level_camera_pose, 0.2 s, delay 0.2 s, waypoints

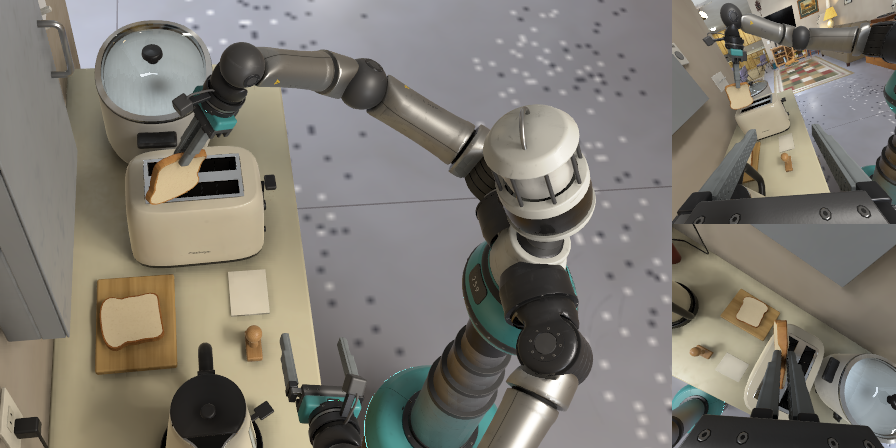R -156 1130 884, -44 89 -10, -53 -16 83, 8. L 75 1128 536, -15 32 93, 97 23 8, 80. Camera 2356, 8 83 56, 100 -10 0
R461782471456589490447484583008 L519782384485532593597523508080

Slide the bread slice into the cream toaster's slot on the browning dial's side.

R466784489455589491479499598009
